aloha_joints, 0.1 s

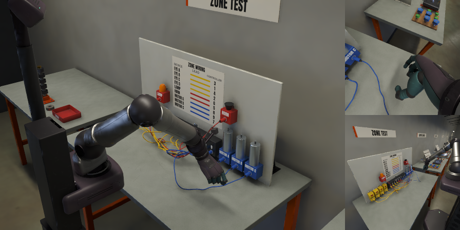R joints 74 53 57 112 83 -46 -39, 488 -252 144, 35 25 -90, 1 -96 -27, 40, tips 15 9 116, 15 84 116, 7 44 74, -10 40 66, -21 39 60. Torso joints 800. Base. Camera -448 -1127 1077, 56 70 -45, 77 -64 -2
[1.286, 0.920, 0.990, 1.961, 1.442, -0.804, -0.688, 0.41, 0.015, 0.009, 0.116, 0.015, 0.084, 0.116, 0.007, 0.044, 0.074, -0.010, 0.040, 0.066, -0.021, 0.039, 0.060, 0.800, 0.000, 0.000, 0.000]

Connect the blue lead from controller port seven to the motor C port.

done
